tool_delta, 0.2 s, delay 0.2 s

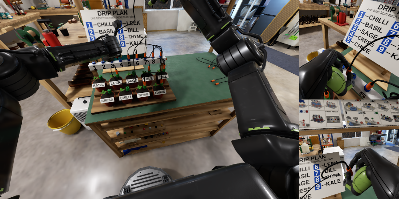R 3 44 647, -55 61 57, 38 -42 82, 2, tips 18 34 106, 18 57 107, 7 45 62, -10 43 56, -22 42 51. L -195 274 598, 24 68 69, 93 3 -36, 2, tips 18 -34 106, 19 -57 108, 7 -45 62, -10 -43 56, -22 -41 51. Base. Camera 491, 0 74 67, 100 0 0

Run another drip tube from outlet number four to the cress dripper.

R501499499500500500498t501507497i501493496m500500500r500500500l500500500 L499500498500500500498t500494497i501509495m500500500r500500500l501501501
